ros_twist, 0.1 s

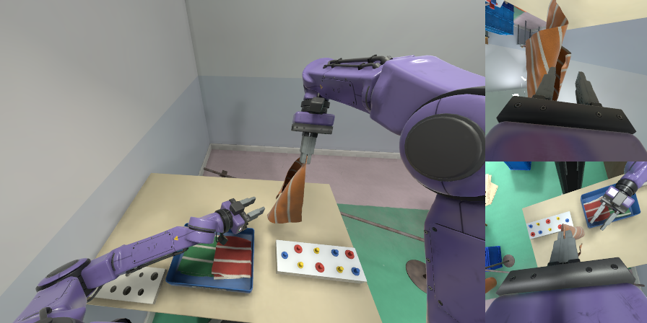R 472 -153 1226, -54 7 -84, 14 99 0, 2. L 438 -28 1022, 58 -75 -31, 79 62 -1, 40. Base. Head 3 44. Camera 132 4 1535, 72 4 -70, 5 -100 0

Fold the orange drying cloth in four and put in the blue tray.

right_twist: {linear: {x: 0.000, y: 0.000, z: 0.000}, angular: {x: 0.00, y: 0.00, z: 0.00}}
right_gripper: {position: 0.000}
left_twist: {linear: {x: 0.000, y: 0.000, z: 0.000}, angular: {x: 0.00, y: 0.00, z: 0.00}}
left_gripper: {position: 0.040}
cmd_vel: {linear: {x: 0.000, y: 0.000}, angular: {z: 0.00}}
head: {pan: 0.00, tilt: 0.00}
